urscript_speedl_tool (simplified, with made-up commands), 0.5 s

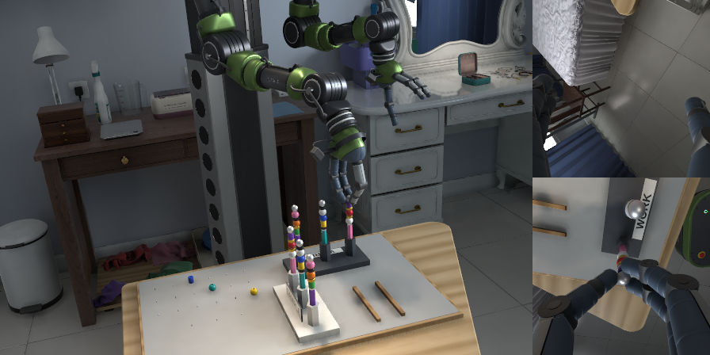R 137 499 1118, 1 100 0, -51 0 86, 4, tips 0 -12 146, 12 8 147, -12 11 147. L 358 424 1516, 38 76 -53, -40 65 64, 126, tips 0 75 145, 12 -74 147, -12 -74 147. Base. Camera 670, -3 37 93, 100 9 0

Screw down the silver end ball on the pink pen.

right: speedl(in_tool([0.000, 0.000, 0.000, 0.00, 0.00, 0.26]), a=5)
right: rq_move(255)
right: set_thumb([0.000, 0.013, -0.003])
right: set_index([0.000, 0.004, -0.003])
right: set_middle([0.000, -0.010, -0.003])
left: speedl(in_tool([0.000, 0.000, 0.000, 0.00, 0.00, 0.00]), a=5)
left: rq_move(0)
left: set_thumb([0.000, 0.000, 0.000])
left: set_index([0.000, 0.000, 0.000])
left: set_middle([0.000, 0.000, 0.000])
set_base([0.000, 0.000, 0.000])
